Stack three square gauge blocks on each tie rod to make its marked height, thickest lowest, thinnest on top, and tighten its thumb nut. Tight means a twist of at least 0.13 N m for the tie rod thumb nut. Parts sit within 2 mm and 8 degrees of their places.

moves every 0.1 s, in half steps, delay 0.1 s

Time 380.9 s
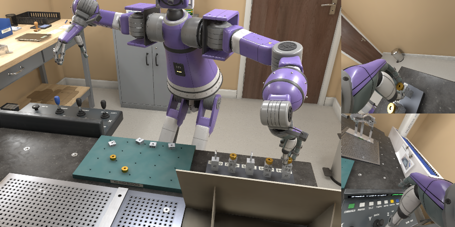C529 R400607556500600500427500432096t515488623i521606624m504606625r487607622e400582644 L591650440500600500429501430020t515471624i523436626m506436625r490459566e596588491

L502502500500506500500t500496500i500505500m500505500
L500502500498506500500t499500500i500506500m501500500
L500502500500514500500t500496499i500502499m500501499
L502502500500548500500t501490497i499504498m500503498r500500498
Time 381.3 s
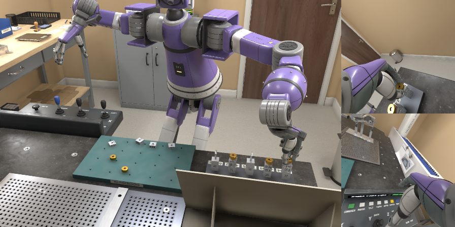C529 R400607556500600500427500432096t515488623i521606624m504606625r487607622e400582644 L591650440500600500424501435017t515470625i524439626m507438625r490459566e597587491

L500502498500582500500t501484495i499506497m499506497r500500497
L500500500500598500500t501487496
L500500500500602500500t501487496m500506498r500500497
L502500500500600500500t500487496r500500497
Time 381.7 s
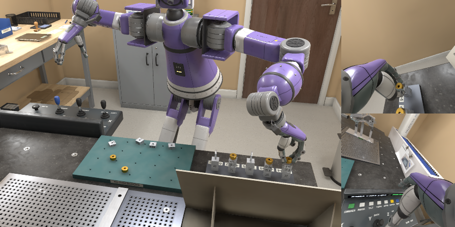C529 R400607556500600500427500432096t515488623i521606624m504606625r487607622e400582644 L591650440501600500400501499014t516468624i524439625m506439624r490459562e607587501

L502500500500600502500
L502500500500602502500r500500497
L500500500498600500500e550502581
Re500500500 L500500498498600502500
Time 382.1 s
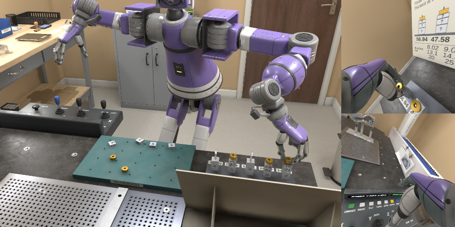C529 R400607556500600500427500432096t515488623i521606624m504606625r487607622e400582643 L591650440501600500428501569014t516468624i524439625m506439625r490459559e619587517

L500500498500600502500r500499498e537502576
L500502498500600502500
L500502500500598502500
L500500498498586502500r500499499e507476523
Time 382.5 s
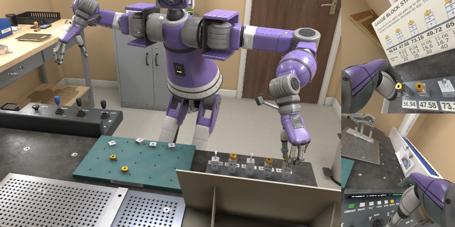C529 R400607556500600500427500432096t515488623i521606624m504606625r487607622e400582644 L591650441500600501494499600013t516467624i524439625m506439625r490458557e624586530

L500500498498576502500
L500500498498570500500
L499500496500568500500
L499502496500568500500
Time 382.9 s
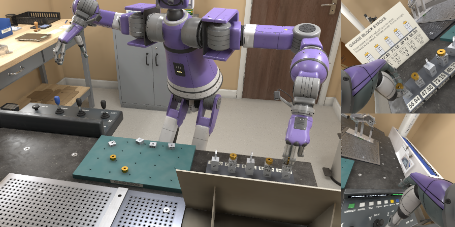C529 R400607556500600500427500432096t515488623i521606624m504606625r487607622e400582644 L592650441500600500547500588014t516468624i524440625m506439625r490458556e624584530

L498502498500572502500
L498500498500584502500
L497500497500596500500
L495500497500602500500
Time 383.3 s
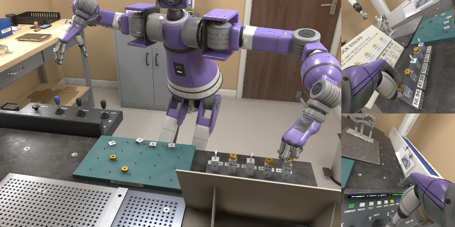C529 R400607556500600500427500432096t515488623i521606624m504606625r487607622e400582644 L592651440500600500590500544013t517468624i524440625m506440624r490458556e620586519

L496500499502602500500
L496500499502604500500
L496500499502604500500t497486496r500499499e413504400
L496500499502602498500
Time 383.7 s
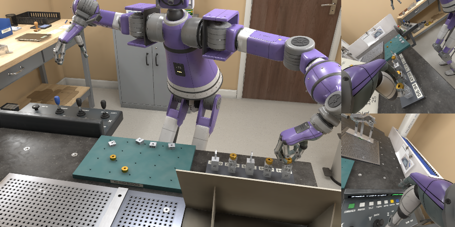C529 R400607556500600500427499432096t515488623i521606624m504606625r487607622e400582644 L592651440499600499595501469013t517468624i524439625m506440624r490457556e605588499

L496500499502596498500
L496500499504562499500
L496500499503522497500
L496500501
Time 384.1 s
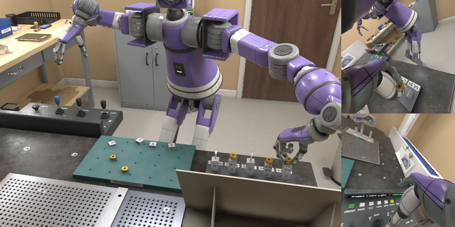C529 R400607556500600500427500432096t515488623i521606624m504606625r487607622e400582644 L592651440499600500571501430013t517468624i524439625m506440625r490457555e592590489

hold
hold
L498500498500500500500
hold
L498500500t496487495m500504498
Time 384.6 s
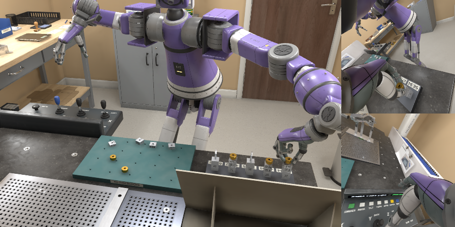C529 R400607556500600500427500432096t515488623i521606624m504606625r487607622e400582644 L592651440499600499572500430013t517467624i524438625m506440625r490457555e593589489

hold
Lt497489497i499505499m500504499
Lt499496499i499502499m500502499
L496498501502500498500t501500500i500499500m500501500
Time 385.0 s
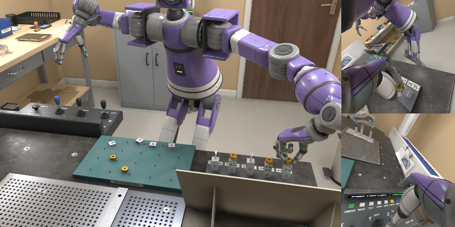C529 R400607556500600500427500432096t515488623i521606624m504606625r487607622e400582644 L592651440499600499572500430014t516467624i524438625m506439625r490457555e593589489

L496498499502496498500t501501500m500499500
L496500501502492500500t500501500i500498500m500498500
L498500500502460500500t499502500i500498500m500497500
L500500500502422500500t499504500i500495500m500495500r500500501
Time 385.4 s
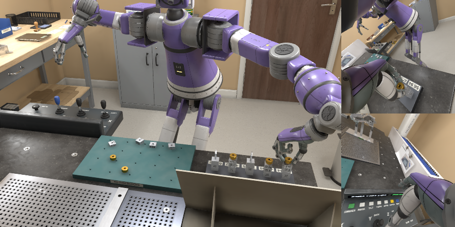C529 R400607556500600500427500432096t515488623i521606624m504606625r487607622e400582644 L591651440500600500576500435018t517471625i524437625m506438625r490457555e597589491

L503498503502404500500t498504499i500496500r500502505
L503498503500398500500m500497500r500501505
L503498503500398500500t499501500r500501505
L501498504500398502500i499500500m500499500r500501505
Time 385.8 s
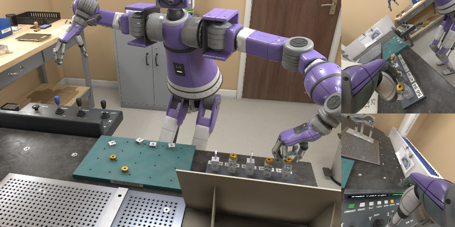C529 R400607556500600500427500432096t515488623i521606624m504606625r487607622e400582644 L591651440500600500600500502027t516475624i524432625m506433625r490458560e614587509

L500500502500396502500r500501505e555494595
L500500502498402500500r500501504
L500500502498412500500
L500498502498426500500
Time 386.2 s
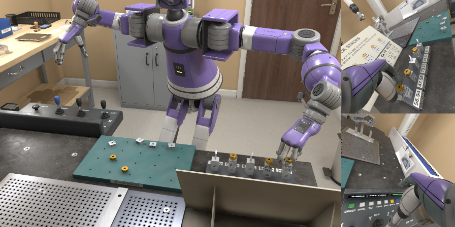C529 R400607556500600500427500432096t515488623i521606624m504606625r487607622e400582643 L591651440500600500572500570027t515474624i523432625m506433625r490459565e623584526

L500500500500432500500
L500500500500434500500
L498500500500434500500e504496511
L498500500498434500500e503514505
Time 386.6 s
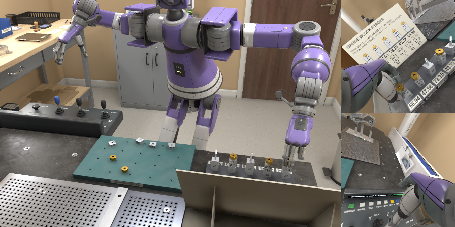C529 R400607556500600500427500432096t515488623i521606624m504606625r487607622e400582644 L591651440500600501528499596027t515474624i523432625m506433625r490459566e624581530

L500500500498426500500e498526492
L502502500500412500500
L502496498500400500500e483520450
L500498498500396498500
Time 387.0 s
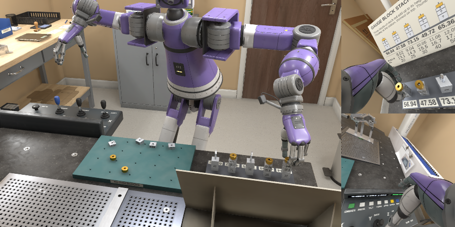C529 R400607556500600500427500432096t515488623i521606624m504606625r487607622e400582644 L591651440499600500467500594027t515474624i523432625m506433625r490459566e623585525

L500498498500398498500
L500500500502396498500
L500502500502398498500
L500502500502396500500
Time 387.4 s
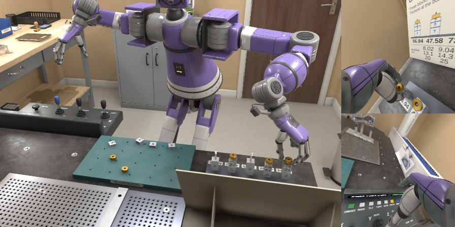C529 R400607556500600500427500432096t515488623i521606624m504606625r487607622e400582644 L591650440500600499410500545027t515474624i523432625m506433625r490459566e613587508

L500500502502396500500
L498500502504398499500
L498502502504398499500e444502447
L498502500502398500500
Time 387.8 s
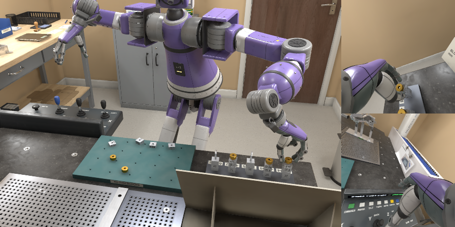C529 R400607556500600500427500432096t515488623i521606624m504606625r487607622e400582644 L592650440500600499405500468027t515474624i523432625m506433625r490459566e601588495

L498498500500422500500
L498500502502462500500
hold
hold
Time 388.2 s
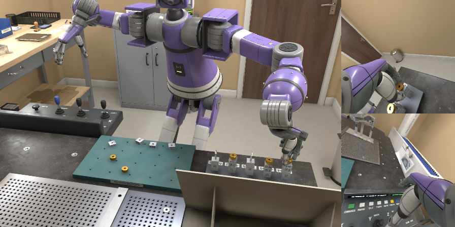C529 R400607556500600500427500432096t515488623i521606624m504606625r487607622e400582644 L591650440501600500429501430027t515474624i523432625m506433625r490459566e596589491

hold
L502502498t500495500i500504500m500504500
L502502500500502500500
L500502500500504500500t500495500i500504500m500504500
L500502500500506500500t499496500i500504500m500504500
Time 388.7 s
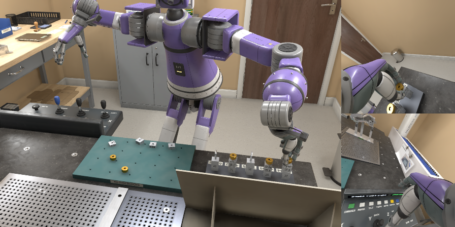C529 R400607556500600500427500432096t515488623i521606624m504606625r487607622e400582644 L592650440501600500428501431020t516471624i523436625m506436625r490459566e596589491

L502502500500506500500t499501500i500504500m500504500
L502500500500514500500i500504500m500499500
L500502500500548500500t500494498i500501499m500501499
L500502500500582500500t501487497i500502499m500503499r500500497
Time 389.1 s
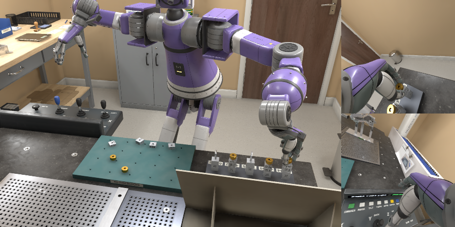C529 R400607556500600500427500432096t515488623i521606624m504606625r487607622e400582644 L592651440501600500421501439018t515471625i524439625m506437625r490459566e598589493

L500500500500598502500t501484496i499504498m499506498
L500500500500602500500i499506498r500500497
L502500500498600500500m500507497r500500497
L502500500500600502500
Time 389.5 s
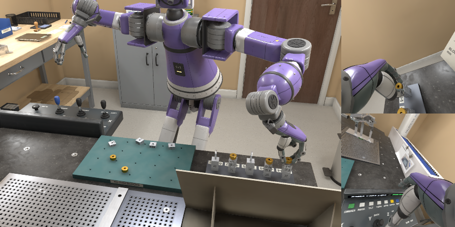C529 R400607556500600500427500432096t515488623i521606624m504606625r487607622e400582644 L591651440501600500400501508014t516467624i523439625m506438625r490459563e610587504

L502500500500602502500r500500497
L502500500498600500500m500506498r500500497e550492579
L502500500498604500500
L502500500500602502500t499487496r500499497e537498576
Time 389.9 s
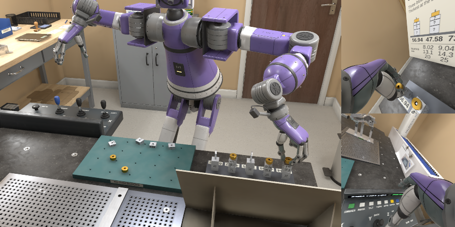C529 R400608556500600500427500432096t515488623i521606624m504606625r487607622e400582643 L591651440501600500435500576014t516468624i524440624m506439625r490459559e621585521

L502500498500598502500
L502502498498598502500
L502500500498586502500r500499499e507472523
L502500498498572502500
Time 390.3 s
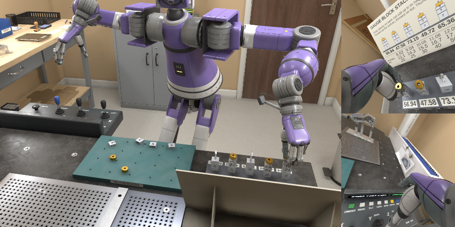C529 R400607556500600500427500432096t515488623i521606624m504606625r487607622e400582644 L591651441501600500503500600014t515468624i524440624m506438625r490458557e624582530

L503500495500566502500
L503500497500566502500
L501500496498566502500
L501500496498568500500
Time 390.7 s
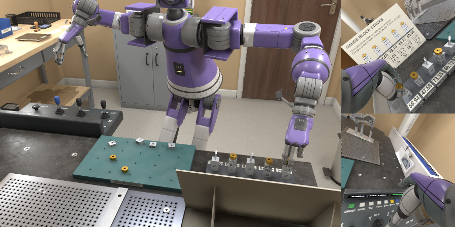C529 R400607556500600500427500432096t515488623i521606624m504606625r487607622e400582644 L591651441500600501552499586014t516468624i524440624m506439625r490458556e624583528

L501500496500578500500
L499500496500594502500
L499500496500600502500
L499500496500602500500
